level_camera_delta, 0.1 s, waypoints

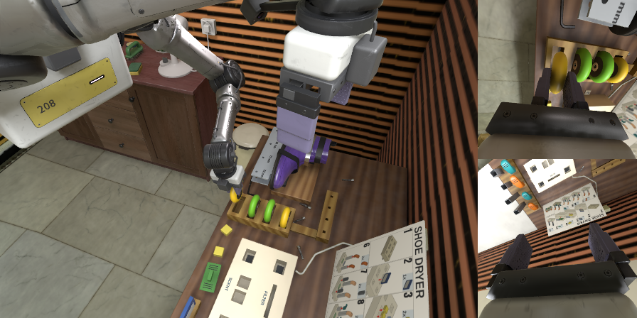R 84 211 277, 0 100 0, 58 0 82, 94. L -38 756 604, 21 97 12, 92 -15 -37, 24. Base. Camera 878, -2 72 70, 100 3 0

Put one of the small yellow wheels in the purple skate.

R500501500 L490480520488503476490 B500499500
